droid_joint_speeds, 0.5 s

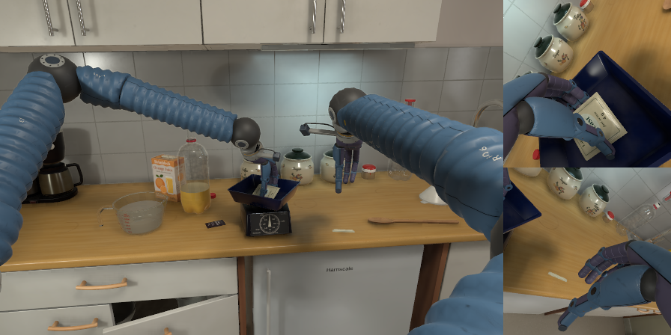R joints 115 6 -93 70 -92 64 -144, 841 225 1113, 0 0 -100, 84 55 0, 60, tips 15 4 143, 23 79 142, 6 79 142, -11 79 137. L joints -25 132 26 106 83 -55 77, 755 448 1028, -1 0 -100, -89 -45 0, 54, tips 15 -8 144, 23 -77 142, 6 -76 142, -10 -78 137. Torso joints 272. Camera 214 -285 1412, 53 79 -31, 83 -56 -2

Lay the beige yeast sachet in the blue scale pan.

[0.00, 0.00, 0.00, 0.00, 0.00, 0.00, 0.00, 0.48, 0.000, 0.000, 0.000, 0.000, 0.000, 0.000, 0.000, 0.000, 0.000, 0.000, 0.000, 0.000, -0.01, 0.00, 0.00, -0.02, 0.00, 0.01, -0.01, 0.33, 0.000, 0.017, -0.002, 0.000, -0.015, 0.000, 0.000, -0.016, 0.000, 0.000, -0.015, 0.000, 0.000]
